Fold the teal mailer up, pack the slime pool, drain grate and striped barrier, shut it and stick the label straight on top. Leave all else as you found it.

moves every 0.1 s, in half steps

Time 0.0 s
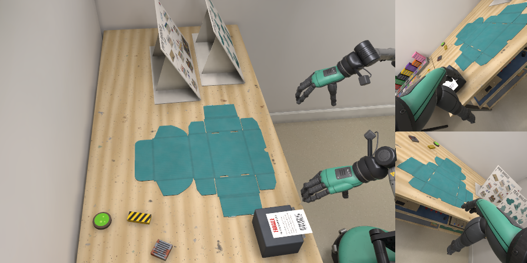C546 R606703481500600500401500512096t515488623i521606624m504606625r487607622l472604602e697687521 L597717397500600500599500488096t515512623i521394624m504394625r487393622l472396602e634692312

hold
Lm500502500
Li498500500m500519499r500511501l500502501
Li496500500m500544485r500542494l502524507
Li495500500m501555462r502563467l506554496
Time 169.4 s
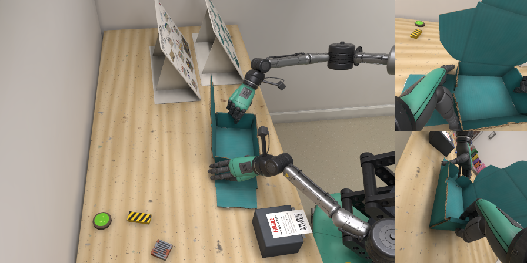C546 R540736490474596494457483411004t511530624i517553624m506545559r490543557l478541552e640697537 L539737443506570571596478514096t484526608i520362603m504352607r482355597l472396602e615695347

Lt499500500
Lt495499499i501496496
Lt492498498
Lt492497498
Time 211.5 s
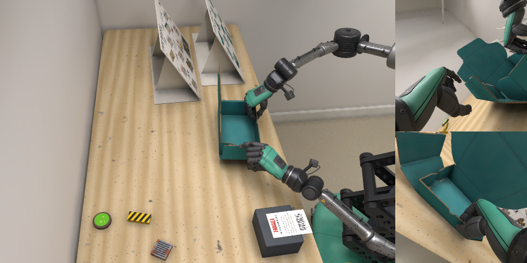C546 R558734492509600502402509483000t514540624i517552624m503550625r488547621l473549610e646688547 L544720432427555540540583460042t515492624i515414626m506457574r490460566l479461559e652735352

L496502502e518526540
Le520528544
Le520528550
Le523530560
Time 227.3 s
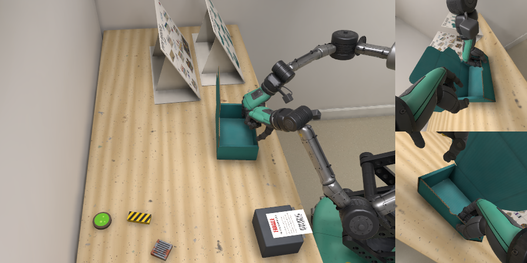C546 R555734486509600502402509480000t514540624i522553625m504550625r488547621l473549610e642689543 L551712451473596506539517409019t515477624i515430625m506456575r490459566l478461559e616721378

R480514447501492497500t502532484i497484493 L480502452500498500500
R483514457500492500500 L485502461
R488514470500494500500i499483492 L488500472499498498500
R493512481i503481491 L491500482
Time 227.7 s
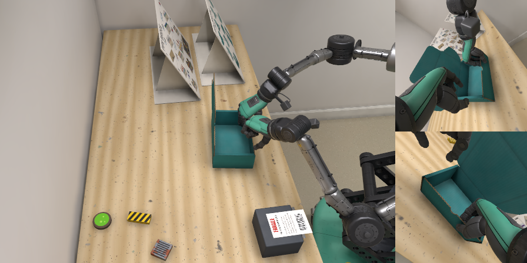C546 R552734478509600503404510475000t513540624i517553625m504550625r488546621l473549610e637689536 L548712442473596506540517410019t515477624i515430625m506456575r490459566l478461559e617721373

R496512488499498498500 L494502492
L496502496
R500512496
hold
hold
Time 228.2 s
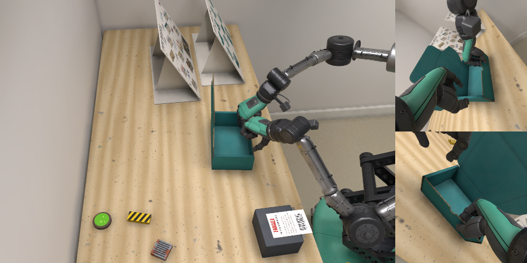C546 R551734476509600502404510474000t514540624i519553625m504550625r488546621l473549610e636689535 L548711441474596506541516410019t515477624i515430625m506456575r490459566l478461559e617721372

hold
R502506499t500517493i501491496m500494497r500499499 L488494457495490503500t500506500i499494500e504500485
R502502499500500500500t500499500i500499500m500499500r500499500 L477486413489480505500t500511500i499489500
R502502499i500501500m500501500r500501500l500501500 L471480392487476504500t500516500i500484500
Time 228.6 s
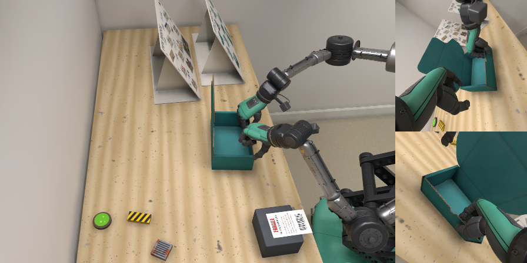C546 R551734476509600502404509474000t514538624i519555625m504551626r488546621l473549610e636689535 L544710429471596499548513413030t515484624i515422625m506456575r490459566l478461559e618720369

R502502499t500499500i499501500m500502500r500502500l500502500 L471480392487476504500t500517500i500483500
Rt500499500i500502500m500502500r500503500l500503500 L473480395487476504500
R501494502t500498500i500503500m500503500r500503500l500504500 L474482394487476504500t500507500
R500466500t500491500i500509500m500511500r500514501l500510500e496480502 L473480395487474504500
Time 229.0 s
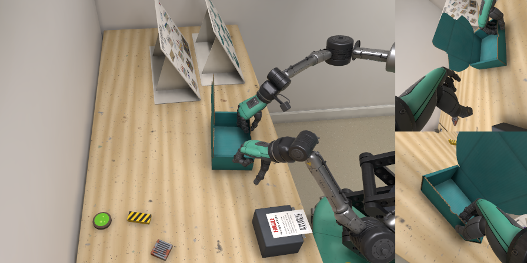C546 R551733476509600502404510474005t514536624i519558625m504554625r488550621l473553609e636689535 L539706406470594485562507422052t515499625i515408625m506456575r490459566l478461559e619716359

R503432501t500488500i501513500m500515500r500518501l500516500e496466504 L472480393485474505500
R516416501t501491500i502509500l500512500e501462511 L472480394485476505500
R534420505r499509500l501507500 L472480395485476505500
R556446523l500506500 L472480395487476504500
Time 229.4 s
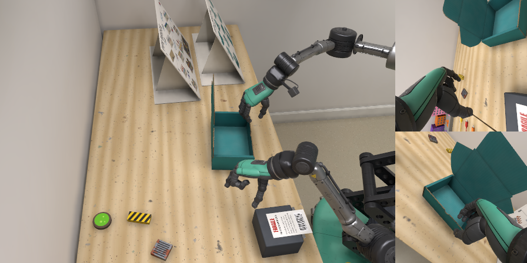C546 R556717477509600502404509474027t515526624i521568625m504568625r488567622l473567610e637682538 L533702384471591470575502434053t515499625i515408625m506456575r490459566l478461559e620711352

R574474546499502498500m500501500 L472482395487476504500
R583492559 L472482395485476505500
R585498563499500498500 L472480395486476507500
R578502557 L472480394486476507500
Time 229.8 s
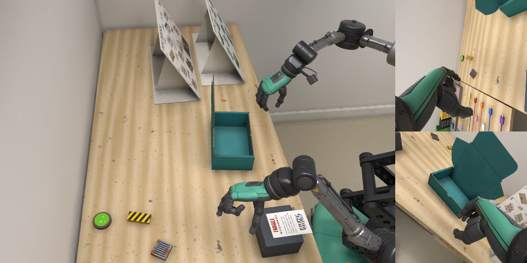C546 R572715489509600502404509475028t515525624i521568625m504568625r487569622l472571610e649682552 L527698361474586457585500448053t515499625i515408625m506456575r490459566l478461559e621706346

R564502548 L472482394485476505500
R546502533 L471482396485476505500
R529502522e530492521 L470482394487476504500
R514500511 L470482394487476504500
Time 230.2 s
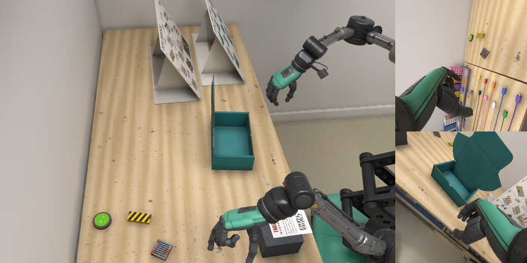C546 R581715496509600502404509475028t515525624i521568625m504568625r487569622l472571610e660682559 L521694338480581445593498464053t515499625i515408625m506456575r490459566l478461559e621700343

R504500504 L470482394485476505500
R501500502 L470482394486476507500
L471482396486476507500
L473482406487478504500
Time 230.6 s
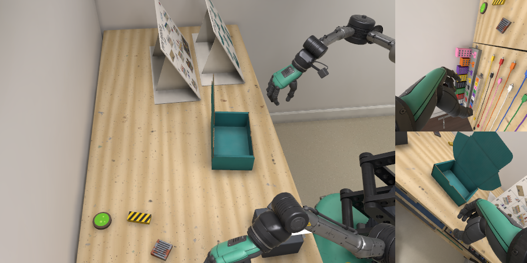C546 R581715496509600502404509475028t515525624i521568625m504568625r487569622l472571610e660682560 L516690316488575435598499481053t515499625i515408625m506456575r490459566l478461559e618694343

L477486422488482504500
L482490446491488504500
L488494468493494504500
L493496486
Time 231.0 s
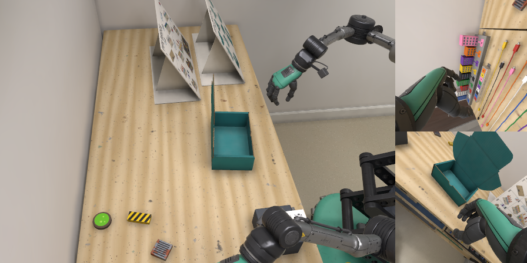C546 R581715496509600502404510475028t515525624i521568625m504568625r487569622l472571610e660682560 L513688305493571430599499489053t515499625i515408625m506456575r490459566l478461559e615689345

L497498495498498501500
hold
L500500500
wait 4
L502498499
hold
hold
hold
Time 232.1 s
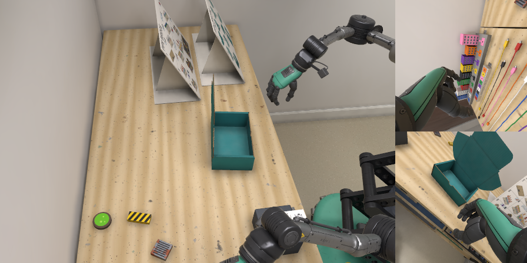C546 R581715496509600502404510475028t515525624i521568625m504568625r487569622l472571610e660682560 L513688305493571430599500490053t515499625i515408625m506456575r490459566l478461559e614688346

B501500498
B506498493
B512495485
B519492478
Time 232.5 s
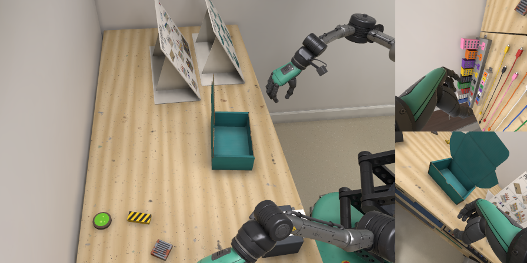C546 R580715501509600502403509477028t515525624i521568625m504568625r487569622l472571610e661682562 L507687311491571430599500487053t515499625i515408625m506456575r490459566l478461559e610688349

B524490471
B529489465
B533487460
B536486456
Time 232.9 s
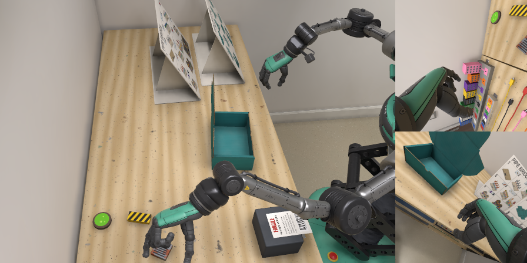C546 R576715521509600501401509488028t515525624i521568625m504568625r487569622l472571610e663682573 L483688341484571432597500477053t515499625i515408625m506456575r490459566l478461559e592688365

B537485455
B537484454
B536484456
B534486458
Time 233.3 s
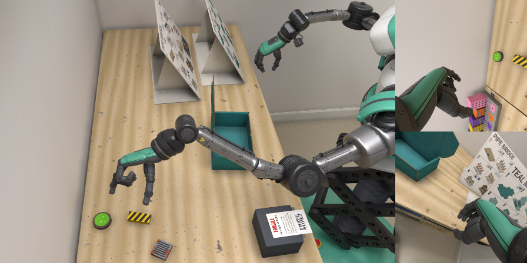C546 R575716547510600499400510501028t515525624i521568625m504568625r487569622l472571610e667682587 L459688380475571434593500464053t515499625i515408625m506456575r490459566l478461559e570688390

B530488463
B526490468
B521492474
B515494481
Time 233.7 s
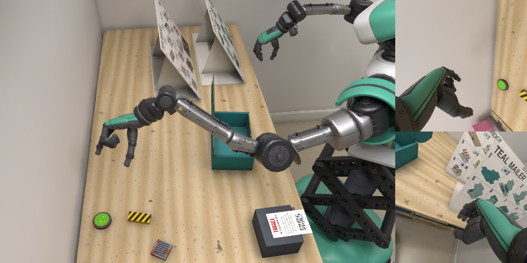C546 R576716564510600499401510509028t515525624i521568625m504568625r487569622l472571610e672682596 L445688408469571436590500456053t515499625i515408625m506456575r490459566l478461559e556688410

B509497490
hold
hold
hold
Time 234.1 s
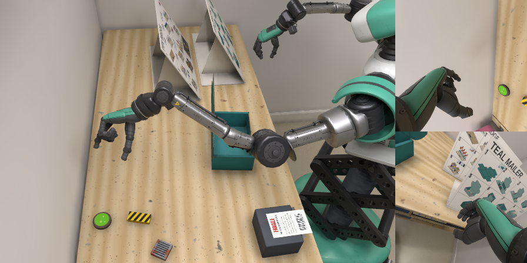C546 R576715566509600499401510510028t515525624i521568625m504568625r487569622l472571610e673682598 L444688411469571437589500455053t515499625i515408625m506456575r490459566l478461559e553688414

hold
hold
hold
hold
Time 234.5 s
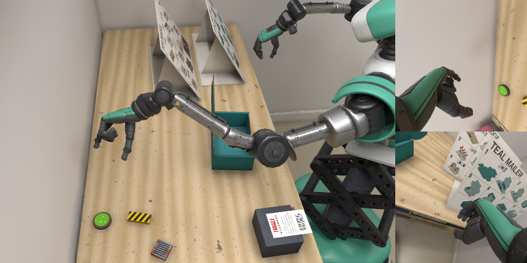C546 R576716566509600499401510510028t515525624i521568625m504568625r487569622l472571610e673682598 L444688412468571437589500455053t515499625i515408625m506456575r490459566l478461559e553688414

hold
R500504500e497512500 L500504500
R500520500e493544499 L499520501e496522504
R499540499499500499500e487578499 L497540503499500499500e493546505
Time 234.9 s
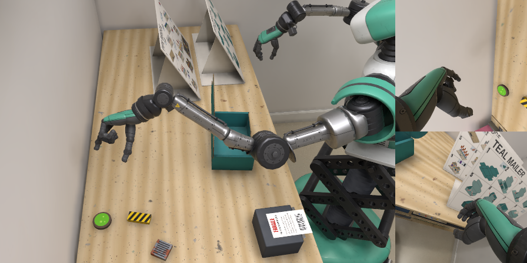C546 R576718566510600499401510510028t515525624i521568625m504568625r487569622l472571610e672685598 L444690411469571437589500455053t515499625i515408625m506456575r490459566l478461559e553690414

R497552500e483596501 L497554503e492562503
R497558500e483598501 L497558503e490568502
R500548500e485586502 L500550500e492562500
R501540501e486574503 L501540499e490556499
